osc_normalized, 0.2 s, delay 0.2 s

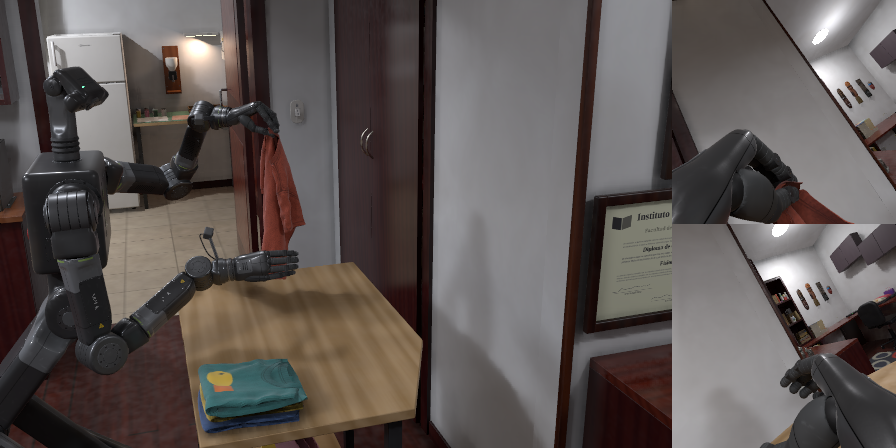R 511 -90 204, 86 47 -21, 51 -78 35, 67, tips 15 6 124, 21 88 126, 4 88 125, -12 88 122, -27 89 109. L 539 133 506, 68 -40 -61, -58 21 -79, 0, tips 18 -39 124, 22 -52 126, 4 -48 124, -12 -47 122, -28 -49 110. Base. Camera 208 -1812 834, 24 92 -30, 97 -26 -3

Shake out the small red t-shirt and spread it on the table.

[0.030, 0.055, 0.132, 0.054, 0.040, 0.192, -0.11, 0.003, 0.017, 0.000, 0.000, -0.009, 0.000, 0.000, 0.000, 0.000, 0.000, 0.000, 0.000, -0.002, 0.006, 0.000, 0.004, -0.006, -0.001, 0.000, 0.000, 0.000, 1.00, 0.000, 0.000, 0.000, 0.000, 0.000, 0.000, 0.000, 0.000, 0.000, 0.000, 0.000, 0.000, 0.000, 0.000, 0.000, 0.000, 0.000, 0.000]
